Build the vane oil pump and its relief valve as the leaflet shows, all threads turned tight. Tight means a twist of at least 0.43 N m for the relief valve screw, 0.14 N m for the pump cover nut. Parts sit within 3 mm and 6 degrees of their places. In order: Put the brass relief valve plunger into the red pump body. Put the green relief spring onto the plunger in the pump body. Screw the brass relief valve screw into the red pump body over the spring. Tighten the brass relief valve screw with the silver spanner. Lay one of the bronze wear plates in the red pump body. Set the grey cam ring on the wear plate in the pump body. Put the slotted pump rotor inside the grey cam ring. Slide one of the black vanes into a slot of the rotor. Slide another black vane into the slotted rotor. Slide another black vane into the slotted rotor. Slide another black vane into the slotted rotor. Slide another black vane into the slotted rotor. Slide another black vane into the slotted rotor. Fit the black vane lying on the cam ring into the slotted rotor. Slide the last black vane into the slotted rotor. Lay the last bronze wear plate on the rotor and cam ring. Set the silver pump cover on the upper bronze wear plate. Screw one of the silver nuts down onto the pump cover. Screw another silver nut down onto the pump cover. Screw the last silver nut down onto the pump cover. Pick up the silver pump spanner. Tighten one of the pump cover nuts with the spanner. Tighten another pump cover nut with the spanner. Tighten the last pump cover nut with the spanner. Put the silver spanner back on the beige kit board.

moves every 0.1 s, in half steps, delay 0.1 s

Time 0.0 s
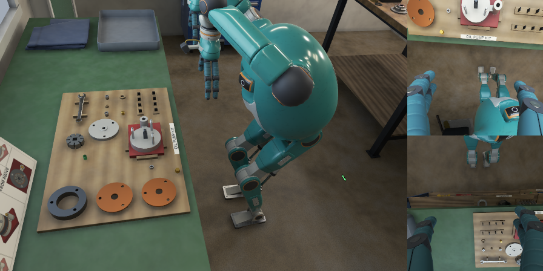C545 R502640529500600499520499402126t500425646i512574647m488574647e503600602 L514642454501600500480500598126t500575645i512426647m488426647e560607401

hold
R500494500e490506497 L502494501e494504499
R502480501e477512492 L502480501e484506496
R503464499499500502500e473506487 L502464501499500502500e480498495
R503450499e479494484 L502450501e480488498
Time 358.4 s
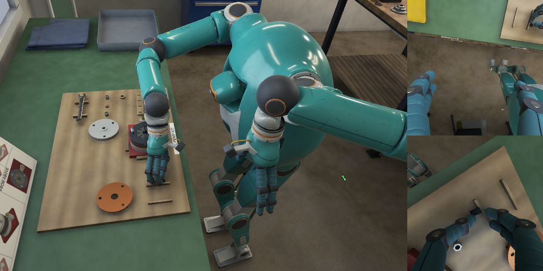C545 R480699404506594467465471411018t500493645i512524647m488531647e467645497 L538641358500600500473500596126t500575645i512426647m488426647e610595344

R500504498496500499500
R503502494496498499500
R501500496494500499500
R501500496494500499500
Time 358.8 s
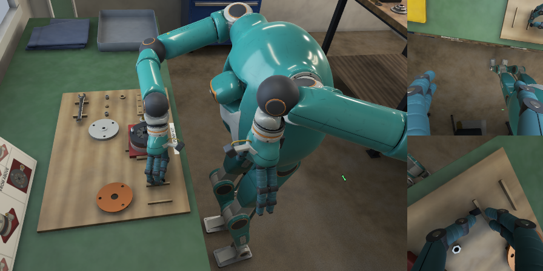C545 R481699404506593464465468412017t500493645i512524647m488531647e467646498 L538641357500600500473500596126t500575645i512426647m488426647e610595344

R501500496494500499500
R501500496494500499500
R501500496492500499500
R500500498494500499500
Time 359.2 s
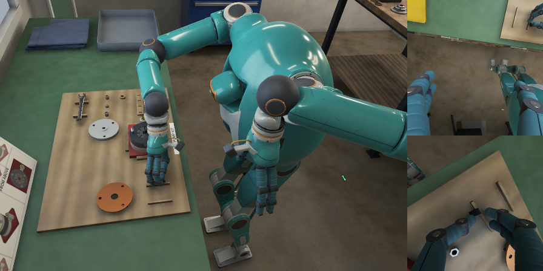C545 R481699403507591460465464413017t500493645i512524647m488531647e467648500 L538641357500600500473500596126t500575645i512426647m488426647e610595344

R500500500494500499500
R500500498494500499500
R500502498494500499500
R500500498496500499500
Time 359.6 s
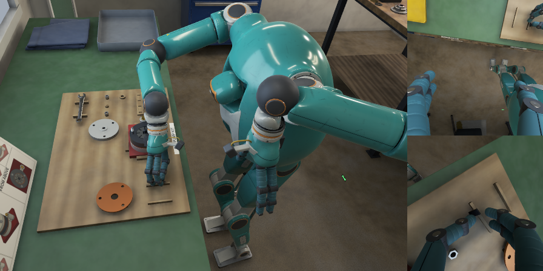C545 R481699402508589456464461415017t500493645i512524647m488531647e467649502 L538641358500600500473500596126t500575645i512426647m488426647e610595344

R500500498496500499500
hold
hold
R500500498
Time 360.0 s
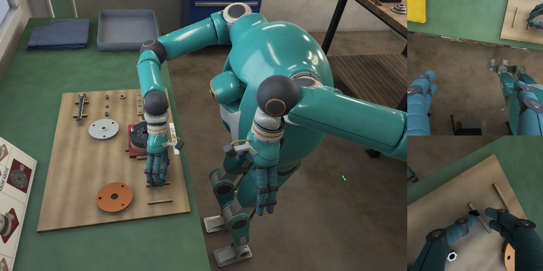C545 R481699402508589454464460416017t500493645i512524647m488531647e467650502 L538641358500600500473500596126t500575645i512426647m488426647e610595344

hold
hold
hold
Ri500489501
hold
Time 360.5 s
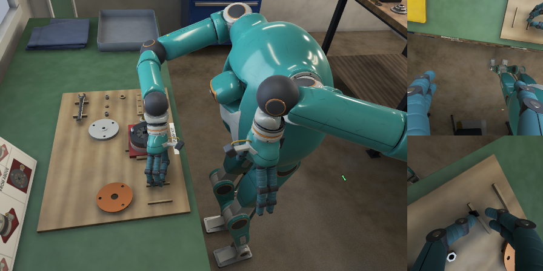C545 R481699402508589454464460416017t500493645i512524647m488531647e467650502 L538641358500600500473500596126t500575645i512426647m488426647e610595344

Ri500489500
Ri500490499
hold
Ri500495499
